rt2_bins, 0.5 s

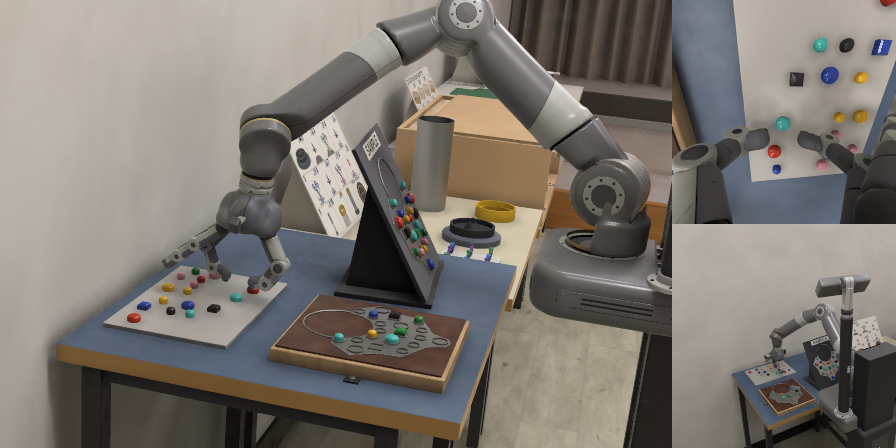R 673 162 882, 13 0 -99, 99 -1 13, 33, tips 0 -30 158, 30 125 157, 0 27 160, -30 125 157. Camera 74 1777 1525, 24 -93 -29, -96 -28 8

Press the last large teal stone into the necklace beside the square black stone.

0 130 128 122 128 128 128 200 128 128 128 128 128 128 128 128 128 128 128 128
